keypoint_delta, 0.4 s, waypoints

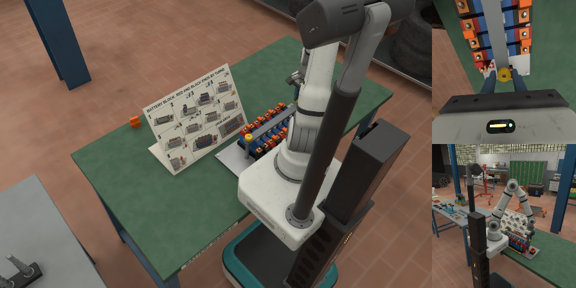R 347 968 1059, 0 100 0, -60 0 80, 35. Base. Camera 1117, -1 76 65, 100 1 0

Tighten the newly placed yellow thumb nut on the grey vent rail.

R500500500505499525496499476 B500500500
